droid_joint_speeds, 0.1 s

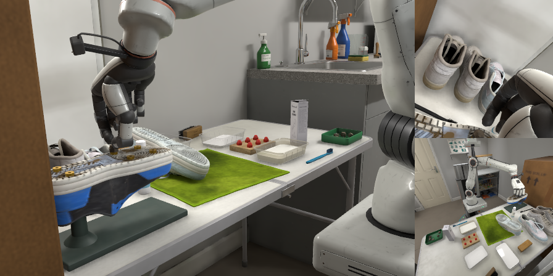R joints -54 11 97 -61 73 65, 503 402 864, 4 0 -100, 97 -25 3, 9, tips 24 45 155, 25 88 157, 9 61 105, -14 57 94, -30 56 84. Torso joints 282. Base. Camera -164 844 1072, 66 -71 -24, -73 -68 -3

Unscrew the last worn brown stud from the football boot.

[-0.10, 0.67, -0.92, -0.47, 1.68, 0.47, 0.94, 0.000, 0.000, 0.000, 0.000, 0.000, 0.000, 0.000, 0.000, 0.000, 0.000, 0.000, 0.000, 0.000, 0.000, 0.000, 0.000, 0.000, 0.000, 0.00]
